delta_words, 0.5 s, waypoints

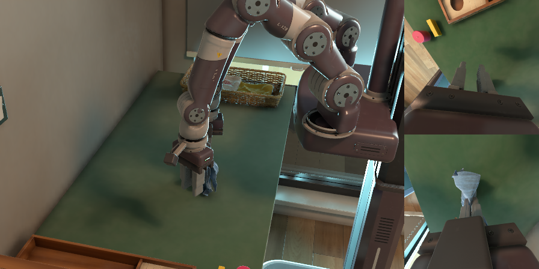R 24 830 1236, -2 100 0, -100 -2 -4, 6. L -9 772 995, 0 100 0, -72 0 69, 28. Base. Camera 1744, 1 53 85, 100 -2 0

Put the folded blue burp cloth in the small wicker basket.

R right 7 up 25 ccw 1 tipright 1 close 1 L right 0 B500500500
